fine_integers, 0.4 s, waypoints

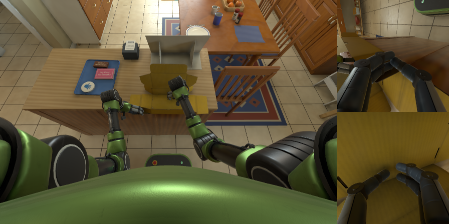R 554 -28 845, 23 37 -90, -2 93 38, 11, tips 0 -14 145, 12 14 147, -12 14 147. L 437 181 845, -3 -77 -64, 2 64 -77, 0, tips 0 4 144, 12 -5 146, -12 -5 146. Base. Head 0 66. Camera 88 1 1636, 41 0 -91, 0 -100 0
55416,-2756,84460,443,28514,5626,1112,0,-1430,14510,1151,1417,14656,-1152,1366,14678,43659,18146,84516,-507,-28257,13205,0,0,354,14421,1152,-502,14602,-1151,-493,14584,0,0,0,-35,11503

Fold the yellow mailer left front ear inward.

55032,-2910,82972,495,28680,5644,3996,0,-4302,15083,1151,1361,14704,-1151,1377,14674,49120,13755,84626,209,-29143,13549,0,0,214,14408,1151,-445,14587,-1152,-413,14516,2,-2,-3,-41,11497
